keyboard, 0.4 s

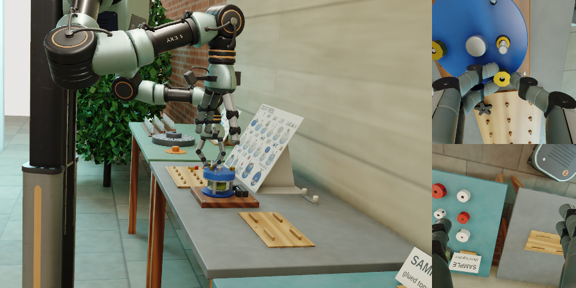R 17 170 1106, 3 100 0, -47 1 88, 126, tips 0 -75 146, 12 74 147, -12 74 147. L 7 392 1813, 0 100 0, -100 0 -9, 11, tips 0 15 145, 12 -14 146, -12 -13 146. Base. Camera 519, 1 18 98, 100 -7 0

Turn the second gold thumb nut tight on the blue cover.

L> d1 w1 e35 x11
